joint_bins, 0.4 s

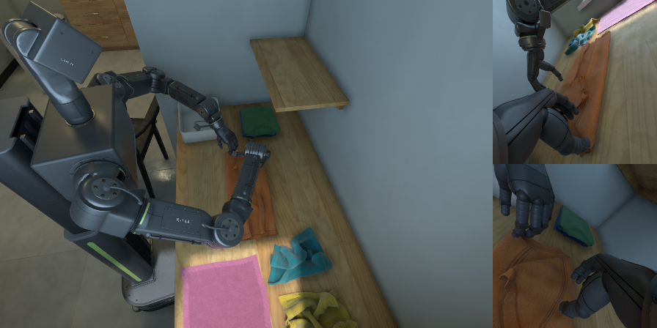R joints 54 19 -65 86 52 -60 5, 549 29 65, 0 0 -100, 61 79 0, 40, tips 13 13 105, 17 65 106, 4 66 105, -11 66 102, -23 68 92. L joints 43 58 -64 117 63 -50 -1, 442 147 60, 0 0 -100, -57 82 0, 40, tips 13 -13 104, 18 -66 105, 4 -66 105, -10 -67 102, -23 -68 92. Torso joints 712. Base. Camera 288 -561 864, 21 59 -78, 95 -32 2

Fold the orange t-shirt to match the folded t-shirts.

139 90 125 68 153 138 76 127 128 128 128 128 128 128 128 128 128 128 128 128 128 128 128 136 118 124 102 178 122 48 127 128 128 128 128 128 128 128 128 128 128 128 128 128 128 128 128 128 128 128
